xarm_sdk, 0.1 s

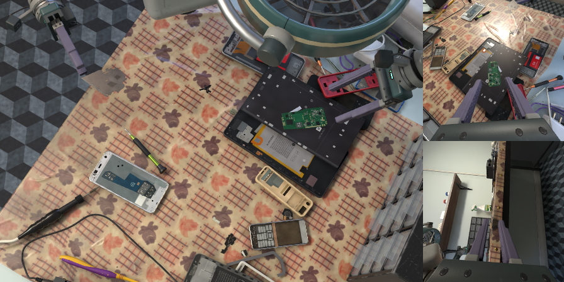R 284 -122 -1, 50 86 0, 0 0 -100, 22. L 117 382 93, 37 -48 -80, -79 -61 0, 55. Camera 600 310 1056, -28 -10 -95, -50 87 6
right.set_servo_cartesian([283.6, -121.7, -1.1, -89.9, 0.2, -30.2])
right.set_gripper_position(237)
left.set_servo_cartesian([117.0, 381.9, 92.6, 180.0, -37.2, -52.1])
left.set_gripper_position(587)

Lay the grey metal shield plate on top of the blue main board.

right.set_servo_cartesian([288.3, -115.1, -1.1, -89.9, 0.2, -28.2])
left.set_servo_cartesian([117.0, 381.8, 92.5, 180.0, -37.2, -52.0])
